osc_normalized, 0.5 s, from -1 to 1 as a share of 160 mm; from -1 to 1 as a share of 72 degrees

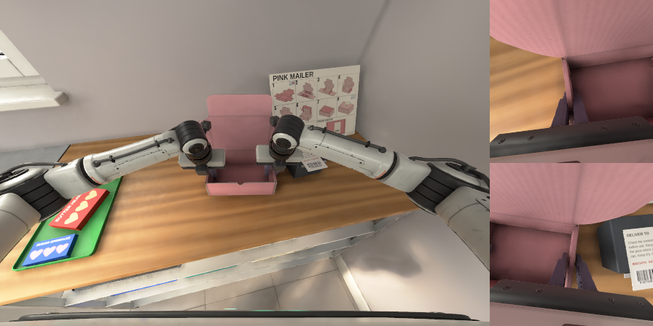R 531 -98 880, 31 1 -95, 1 -100 0, 21. L 524 123 869, 30 0 -95, 1 -100 0, 9. Base. Head 0 48. Camera 148 0 1356, 67 0 -74, 0 -100 0

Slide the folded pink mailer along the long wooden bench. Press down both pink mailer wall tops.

[0.000, -0.001, 0.020, 0.000, 0.000, 0.000, 0.63, 0.000, 0.002, 0.023, 0.000, 0.000, 0.000, 0.63, 0.000, 0.000, 0.000, 0.000, 0.000]
